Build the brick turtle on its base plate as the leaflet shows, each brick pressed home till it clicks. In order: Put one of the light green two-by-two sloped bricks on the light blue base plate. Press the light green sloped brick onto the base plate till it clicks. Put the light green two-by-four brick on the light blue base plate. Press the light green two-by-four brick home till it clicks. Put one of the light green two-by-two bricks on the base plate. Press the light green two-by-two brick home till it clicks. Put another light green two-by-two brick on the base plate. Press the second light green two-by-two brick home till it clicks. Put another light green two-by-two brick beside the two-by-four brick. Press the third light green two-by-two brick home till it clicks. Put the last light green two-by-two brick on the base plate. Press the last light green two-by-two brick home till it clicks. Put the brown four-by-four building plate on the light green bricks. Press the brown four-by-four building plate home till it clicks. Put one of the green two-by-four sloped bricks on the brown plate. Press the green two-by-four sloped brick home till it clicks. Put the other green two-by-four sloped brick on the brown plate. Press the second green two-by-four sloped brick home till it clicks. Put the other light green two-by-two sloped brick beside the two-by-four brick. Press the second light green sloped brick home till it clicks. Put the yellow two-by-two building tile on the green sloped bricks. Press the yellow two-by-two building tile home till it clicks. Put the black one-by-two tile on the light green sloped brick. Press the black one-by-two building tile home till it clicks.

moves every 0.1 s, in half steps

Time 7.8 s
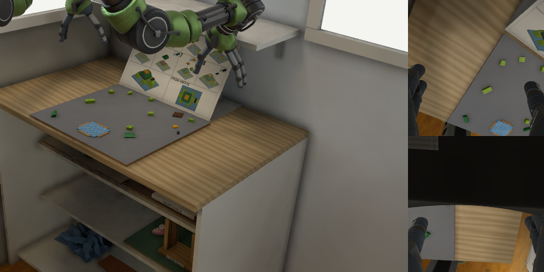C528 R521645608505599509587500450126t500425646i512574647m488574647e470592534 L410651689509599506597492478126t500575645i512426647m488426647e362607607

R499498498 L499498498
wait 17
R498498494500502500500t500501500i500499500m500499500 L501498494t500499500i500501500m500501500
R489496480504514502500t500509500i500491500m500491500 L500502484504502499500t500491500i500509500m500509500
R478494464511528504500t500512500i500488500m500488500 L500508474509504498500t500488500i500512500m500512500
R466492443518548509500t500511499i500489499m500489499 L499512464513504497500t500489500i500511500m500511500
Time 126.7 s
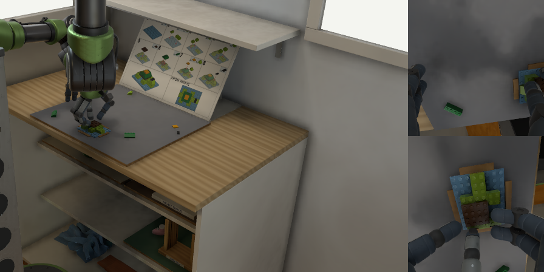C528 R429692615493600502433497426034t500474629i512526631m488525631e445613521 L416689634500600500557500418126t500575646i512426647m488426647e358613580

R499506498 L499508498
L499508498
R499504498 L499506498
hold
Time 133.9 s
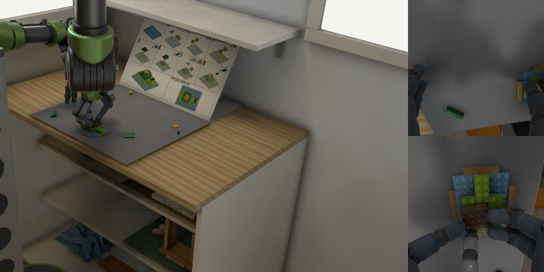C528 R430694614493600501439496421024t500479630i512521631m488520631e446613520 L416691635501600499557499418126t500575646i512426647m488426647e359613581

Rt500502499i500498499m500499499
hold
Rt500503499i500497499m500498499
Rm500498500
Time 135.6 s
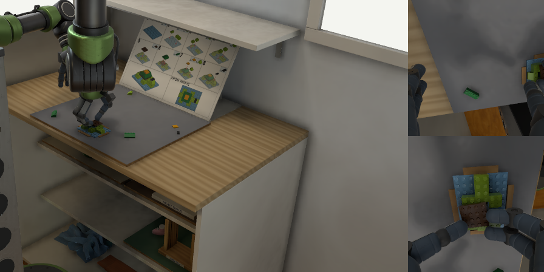C528 R430693614493600501439496421020t500482629i512520630m488517630e446613520 L409677640501600501557500418126t500575646i512426647m488426647e358613578

L465438535541514482500
L461448544555522479500
R501498497 L450454565564534487500
L442460582564542501500
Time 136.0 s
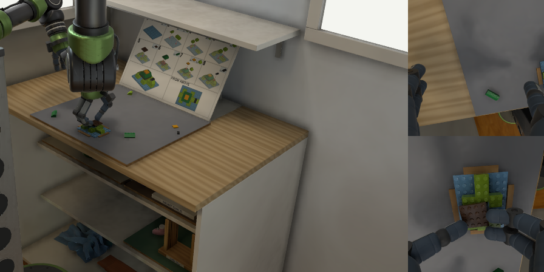C528 R429693614493600501439496421020t500482629i512520630m488517630e446613520 L405670646511597520551512415126t500575646i512426647m488426647e355611569

L444468585557538512500
L451478574544530515500
L467488550529518513500
hold
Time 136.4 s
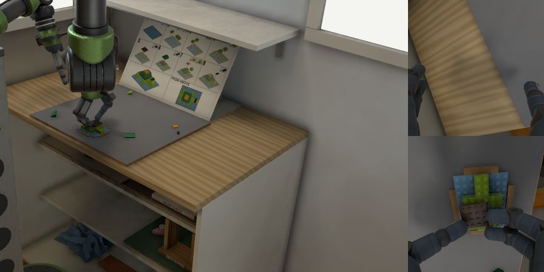C528 R430693614493600501439496421020t500482629i512520630m488517630e446613520 L397665659514588545533539414126t500575646i512426647m488426647e356611568

hold
Rt500502499
hold
hold
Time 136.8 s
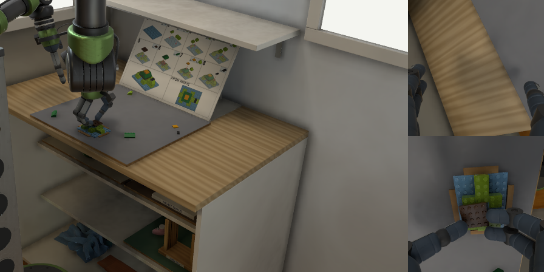C528 R430693614493600501439496421020t500482629i512520630m488517630e446613520 L395664661512587548530543415126t500575646i512426647m488426647e356611568

R498500497
R497500495500502500500
R494500494500506500500
R493500492500510500500i500497500
R493500492500514500500
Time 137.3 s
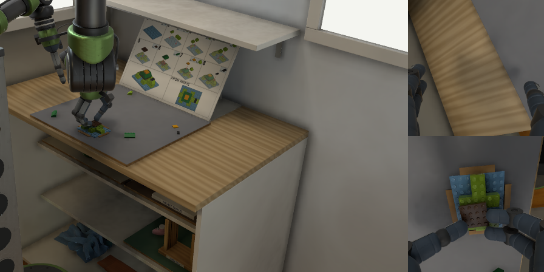C528 R429693614493600501437496423020t500482629i512520631m488517630e446613520 L395664661512587548530543415126t500575646i512426647m488426647e356611568

R493500492500514500500
R493500492501514502500
R494500494500512500500
hold
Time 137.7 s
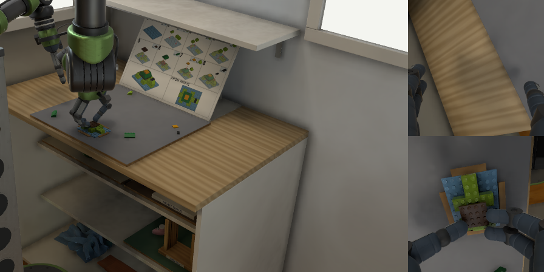C528 R428693613492600502431496427020t500482628i512520631m488517630e445613520 L395664661512587548530543415126t500575646i512426647m488426647e356611568

R498502497500504500500
hold
R498504497
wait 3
R500502496500496500500
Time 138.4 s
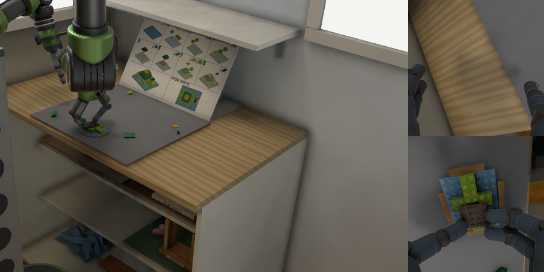C528 R428693613492600502430496428020t500482628i512520631m488517630e445613520 L395664661512587548530543415126t500575646i512426647m488426647e356611568

R500502496500492500500
hold
R501500497500494500500
hold
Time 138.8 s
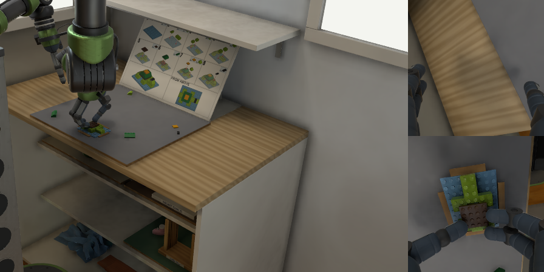C528 R428693613492600502433496426020t500482628i512520631m488517630e445613520 L395664661512587548530543415126t500575646i512426647m488426647e356611568

hold
hold
Rt500502500i500496498m500499500
hold
hold
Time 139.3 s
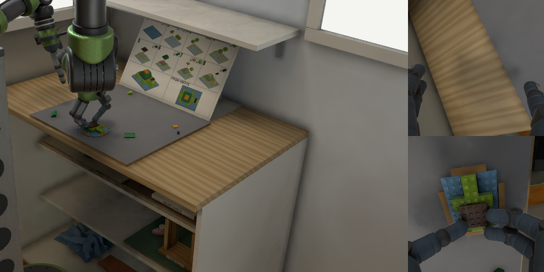C528 R428693613492600501433496426019t500482629i512520631m488516630e446613520 L395664661512587548530543415126t500575646i512426647m488426647e356611568

Rt500501500i500498499
Rt500500499i500500501m500501500
Rt500498500i500502500m500502500
Rt500497500i500503500m500504500
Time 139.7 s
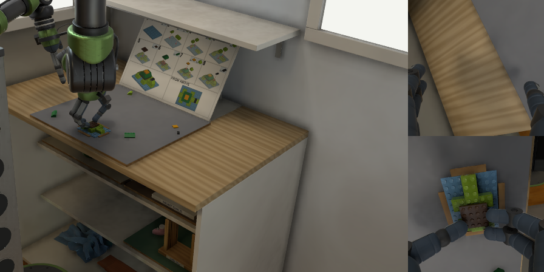C528 R428693613492600501433496426020t500482628i512520631m488516630e446613520 L395664661512587548530543415126t500575646i512426647m488426647e356611568

R499500498t500495500i500505500m500505500
Rt500491500i500507499m500509500
Rt500492501
Rt500494501i500503499
